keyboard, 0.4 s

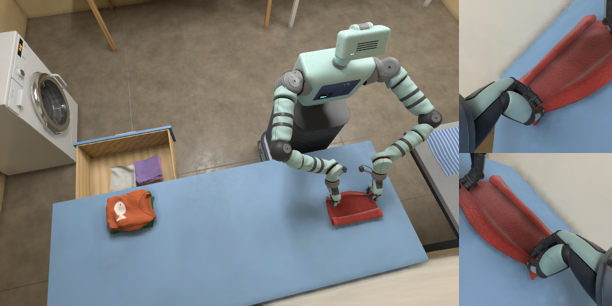R 517 1334 377, 7 100 0, 22 -2 -98, 4, tips 14 34 101, 17 49 103, 3 52 103. L 704 1335 403, -7 100 -4, -21 2 98, 3, tips 14 -34 101, 17 -48 103, 4 -51 103. Base. Camera 2147, 0 90 43, 100 0 0

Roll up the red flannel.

R> d2 s3 k1 x4 thumb 0 4 -1 index 0 -3 0 middle 0 -3 0 L> d1 r1 s3 x3 thumb 0 -2 0 index 0 3 0 middle 0 3 0
